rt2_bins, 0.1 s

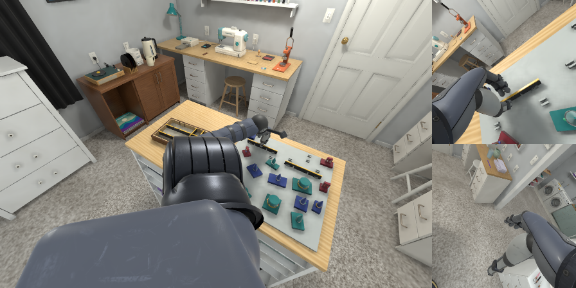R 496 -113 1292, 0 0 -100, 100 0 0, 96, tips 15 -12 123, 21 106 124, 4 106 125, -13 107 122, -28 104 102. L 419 640 905, 0 0 -100, -69 -73 0, 14, tips 15 -32 125, 24 -61 125, 6 -61 125, -10 -41 66, -21 -39 59. Base. Head 79 46. Camera 66 79 1541, 13 68 -72, 98 -19 0

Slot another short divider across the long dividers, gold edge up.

0 128 128 128 128 128 128 0 128 128 128 128 128 128 128 128 128 128 128 128 128 128 128 128 128 124 128 128 128 219 128 128 128 128 128 128 128 128 128 128 128 128 128 128 128 128 128 128 128 128
